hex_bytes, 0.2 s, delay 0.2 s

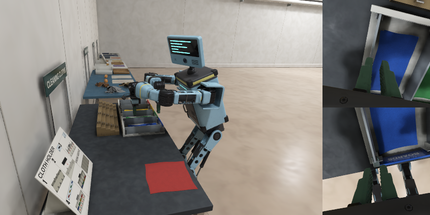R -2 569 1472, 0 100 0, -26 0 97, 14. L -185 569 1421, 0 100 0, -24 0 97, 14. Base. Camera 743, 1 34 94, 100 -4 0

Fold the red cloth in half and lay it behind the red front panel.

8037FC802800800800DED800800800800800800DEB7DE9C37FF
